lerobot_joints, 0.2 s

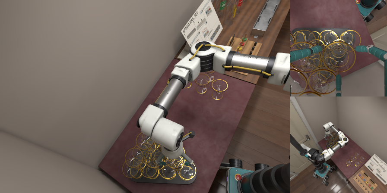R joints 83 23 -81 96 -97 97 152, 466 23 263, 0 0 -100, -19 98 0, 94, tips 0 -53 199, 46 27 199, -46 27 199. Torso joints 412. Base. Camera 388 194 1069, 29 -47 -83, -95 -23 -20
{"j1.pos": 83.3, "j2.pos": 22.9, "j3.pos": -81.3, "j4.pos": 96.3, "j5.pos": -96.5, "j6.pos": 96.5, "j7.pos": 151.8, "grip.pos": 53, "thumb_x.pos": 0.0, "thumb_y.pos": -53.2, "thumb_z.pos": 199.0, "index_x.pos": 45.7, "index_y.pos": 27.0, "index_z.pos": 199.5, "middle_x.pos": -46.2, "middle_y.pos": 26.5, "middle_z.pos": 199.5, "t1.pos": 412.1, "forward.pos": 0.0, "left.pos": 0.0, "turn_left.pos": 0.0}

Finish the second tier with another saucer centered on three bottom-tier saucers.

{"j1.pos": 84.4, "j2.pos": 26.1, "j3.pos": -80.0, "j4.pos": 99.7, "j5.pos": -94.7, "j6.pos": 98.1, "j7.pos": 152.1, "grip.pos": 54, "thumb_x.pos": 0.0, "thumb_y.pos": -52.9, "thumb_z.pos": 198.9, "index_x.pos": 45.6, "index_y.pos": 26.9, "index_z.pos": 199.7, "middle_x.pos": -46.2, "middle_y.pos": 26.4, "middle_z.pos": 199.7, "t1.pos": 412.1, "forward.pos": -0.1, "left.pos": -0.2, "turn_left.pos": 0.0}
